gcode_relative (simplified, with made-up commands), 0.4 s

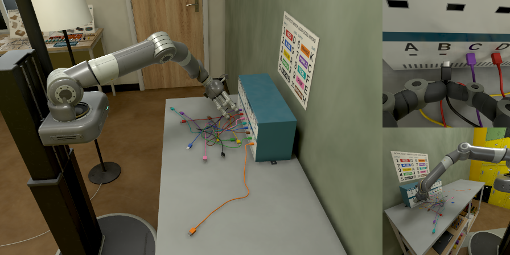R 735 399 74, 66 -17 -73, -12 -99 11, 0, tips 0 -11 159, 30 94 176, 0 8 162, -30 94 176. Base. Camera 510 -1015 893, 0 83 -55, 100 -4 -5

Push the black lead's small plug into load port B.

G91 G1 X10.3 Y-2.7 Z-6.2 A1.8 B-0.1 C0.6 S0.0
M100 (thumb) 0.0 -1.6 1.5
M100 (index) 0.0 12.0 -6.1
M100 (middle) 0.0 2.5 1.5
M100 (ring) 0.0 12.5 -6.3
